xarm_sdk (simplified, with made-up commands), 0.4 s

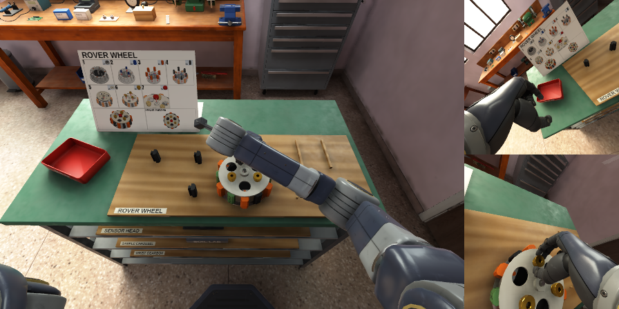R 518 -36 97, 0 0 -100, 82 -58 0, 22, tips 15 27 124, 24 64 125, 7 64 126, -10 40 66, -21 39 59. L 358 501 302, 0 0 -100, -100 0 0, 25, tips 15 -19 125, 15 -75 126, 6 -44 75, -10 -40 66, -21 -39 59. Base. Head 0 52. Camera 109 4 638, 61 0 -79, 0 -100 0
right.set_servo_cartesian([517.9, -35.7, 97.3, 180.0, -0.3, 54.7])
right.set_gripper_position(196)
right.move_thumb(14.8, 26.6, 124.3)
right.move_index(23.7, 63.9, 125.4)
right.move_middle(6.7, 63.6, 126.0)
right.move_ring(-9.8, 40.2, 65.6)
right.move_little(-21.4, 38.9, 59.2)
left.set_servo_cartesian([357.8, 501.3, 301.7, 179.9, -0.2, -90.0])
left.set_gripper_position(223)
left.move_thumb(15.3, -19.0, 124.7)
left.move_index(15.2, -74.8, 125.6)
left.move_middle(6.2, -43.6, 74.6)
left.move_ring(-10.3, -40.1, 66.1)
left.move_little(-21.2, -39.1, 59.4)
base.move(0.0, 0.0, 0.0)
head.move(0.1, 52.0)

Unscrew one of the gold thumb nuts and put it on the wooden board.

right.set_servo_cartesian([516.8, -35.9, 97.1, 180.2, -0.1, 105.9])
right.set_gripper_position(28)
right.move_thumb(16.5, 49.0, 118.0)
right.move_index(21.7, 53.9, 122.1)
right.move_middle(5.4, 54.0, 121.5)
right.move_ring(-9.8, 40.2, 61.6)
right.move_little(-20.3, 39.9, 55.8)
left.set_servo_cartesian([357.3, 500.0, 302.6, 179.9, -0.2, -90.0])
left.set_gripper_position(224)
left.move_thumb(15.2, -19.1, 124.7)
left.move_index(15.1, -75.0, 125.7)
left.move_middle(6.3, -43.7, 74.9)
left.move_ring(-10.4, -40.2, 66.4)
left.move_little(-20.9, -39.1, 59.2)
base.move(-0.2, -0.2, 0.0)
head.move(0.2, 52.0)
